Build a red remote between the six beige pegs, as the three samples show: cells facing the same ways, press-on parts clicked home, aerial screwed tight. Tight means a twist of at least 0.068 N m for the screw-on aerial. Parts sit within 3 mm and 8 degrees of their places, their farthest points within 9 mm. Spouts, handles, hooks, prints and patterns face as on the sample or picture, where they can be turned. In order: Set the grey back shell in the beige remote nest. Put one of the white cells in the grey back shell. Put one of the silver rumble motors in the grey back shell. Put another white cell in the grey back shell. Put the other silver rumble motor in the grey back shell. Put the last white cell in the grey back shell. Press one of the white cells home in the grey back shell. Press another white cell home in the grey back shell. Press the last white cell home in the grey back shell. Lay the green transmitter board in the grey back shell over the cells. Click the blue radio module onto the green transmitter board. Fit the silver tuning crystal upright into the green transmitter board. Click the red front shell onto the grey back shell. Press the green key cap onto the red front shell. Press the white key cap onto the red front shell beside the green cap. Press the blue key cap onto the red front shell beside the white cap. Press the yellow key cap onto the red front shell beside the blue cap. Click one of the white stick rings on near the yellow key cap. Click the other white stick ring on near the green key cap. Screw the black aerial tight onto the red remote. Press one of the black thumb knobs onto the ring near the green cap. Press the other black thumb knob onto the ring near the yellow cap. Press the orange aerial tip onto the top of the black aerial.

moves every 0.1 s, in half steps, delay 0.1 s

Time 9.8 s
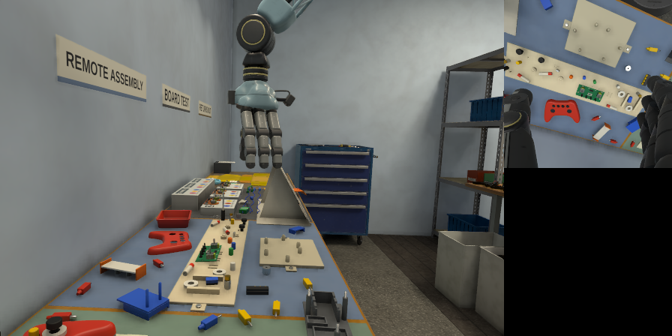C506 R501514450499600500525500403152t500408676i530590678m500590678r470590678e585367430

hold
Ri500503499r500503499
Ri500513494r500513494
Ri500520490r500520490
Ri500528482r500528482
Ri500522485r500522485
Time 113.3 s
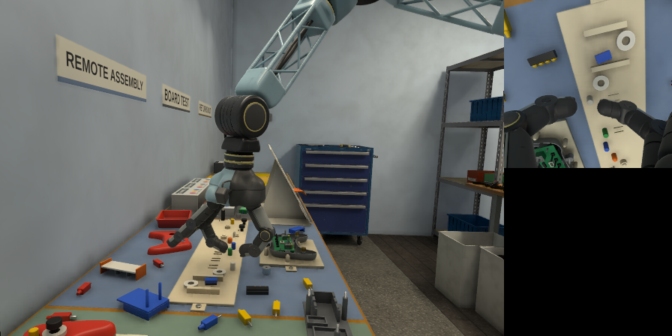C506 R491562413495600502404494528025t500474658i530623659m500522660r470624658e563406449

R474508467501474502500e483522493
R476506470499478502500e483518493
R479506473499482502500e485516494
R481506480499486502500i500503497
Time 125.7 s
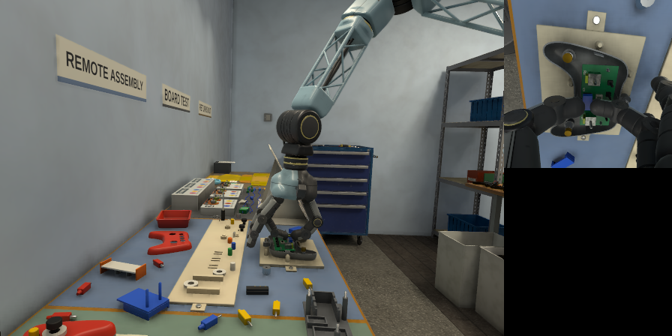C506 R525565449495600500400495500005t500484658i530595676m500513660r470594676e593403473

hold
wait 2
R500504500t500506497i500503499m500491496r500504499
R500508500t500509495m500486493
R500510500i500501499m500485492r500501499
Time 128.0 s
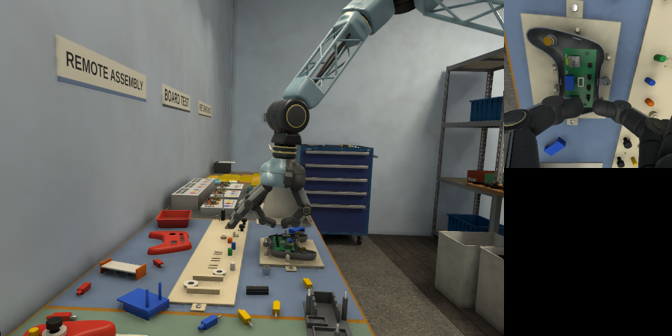C506 R517559455495600500400495504010t500482657i530619662m500516660r470619662e595402474

R414510558502520501500r500504497e468552509
R414512558502520501500i500505496r500502498
R421512554502516501500i500505496
R432510547501512502500
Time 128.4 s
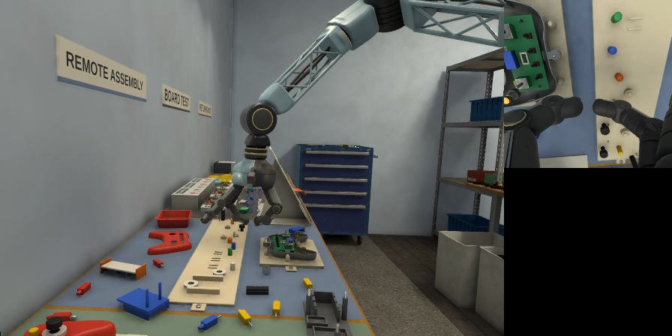C506 R497561468496600500402496518011t500481658i530621660m500516660r470624657e587416476

R450516535501508502500i500503497
R468520524
R485514510
hold
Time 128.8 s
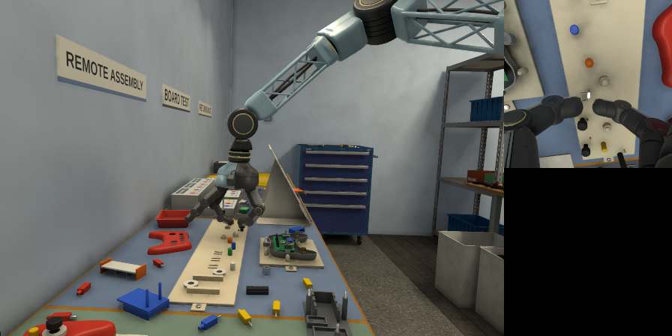C506 R490565473496600500402496521011t500481658i530624658m500516660r470624657e583422476

hold
hold
R500510500500498500500e501510504
R500518500500496500500e498516506
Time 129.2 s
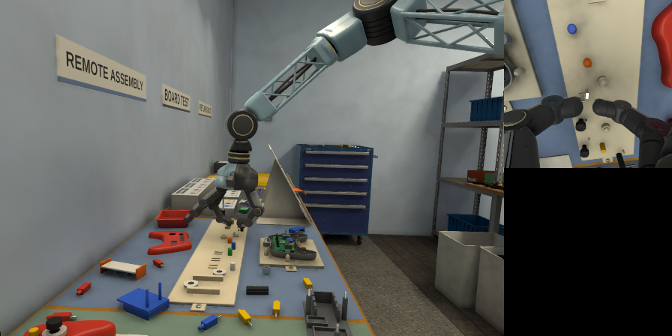C506 R490565473495600501402495521011t500481658i530624657m500516660r470624657e582422476

R502522501500496500500e496518505
R500520500e494512500
R501516498e496512501
R500512500e498508501
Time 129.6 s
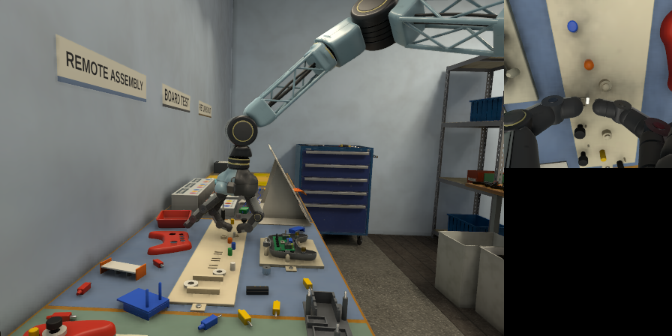C506 R490569474495600501402495519011t500481658i530624657m500516660r470624657e582425477

Re499506502
hold
hold
hold
Rt500502500m500498500
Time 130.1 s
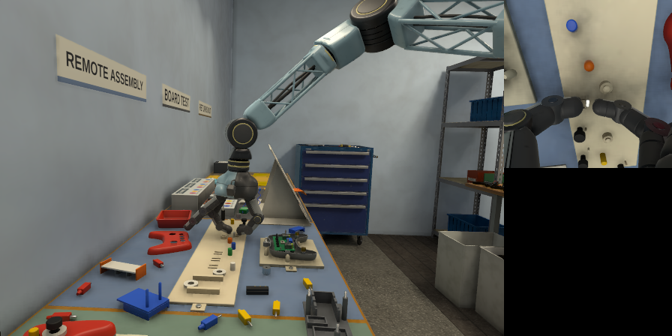C506 R490570474495600501402495519011t500481658i530624657m500516660r470624657e581427477

Rt500505500m500495500
Rt500505500
Rt500505500m500495500
Rt500504500m500495500
Rt500504500m500495500
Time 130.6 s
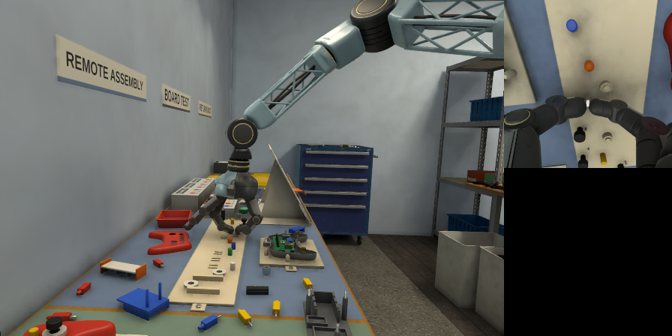C506 R490570474495600501402495519000t500487658i530624657m500510660r470624657e581427477

R501498498t500504500
R506488495t500501499i500499501m500497498r500499501
R514478489500498500500t500501498i500496504m500495497r500496504
R530470477500496500500t500503497i500493506m500493496r500495505
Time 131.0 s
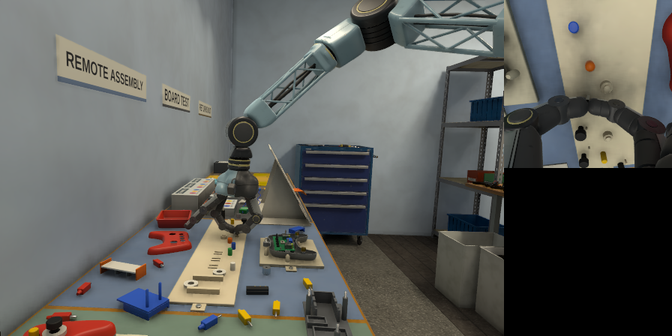C506 R490569473495600501402495519000t500488659i530624657m500509661r470624657e582426477

R546470464500494500500t500504497m500493496r500493506
R562470452501490498500t500505497m500492496r500494505e529442494
R573472442501486498500i500495504e531444495
R579472438499486498500t500506497i500494505m500491495r500495503e532442491
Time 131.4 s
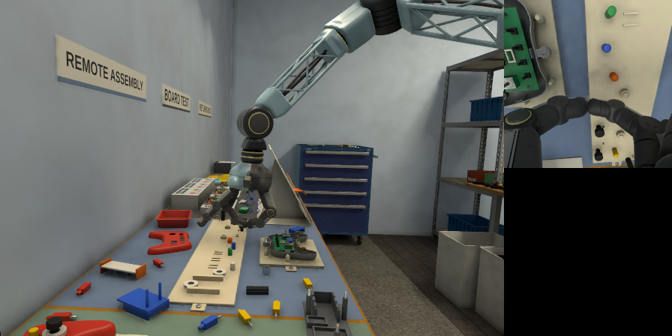C506 R500563465495600501401495513000t500488658i530617663m500508660r470617663e586415476

R581474438499486496500i500494505m500490494r500496503e531444488
R573480442499488496500t500507496i500497502m500489494r500495504
R563490450499490498500m500488493r500493505
R543508467499494498500t500508496r500495503
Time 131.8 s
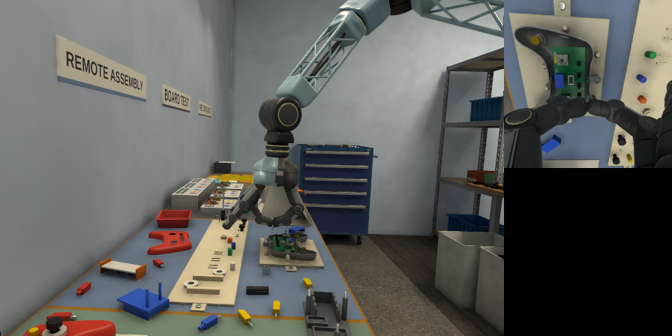C506 R516558453496600501400496504000t500488658i530611668m500508660r470613667e592403473

R525524480t500508495i500497502m500487492r500499500
R509522492t500509495i500494504m500486492r500498501
Rt500509494m500486491r500495503
Ri500495503m500485490r500492504
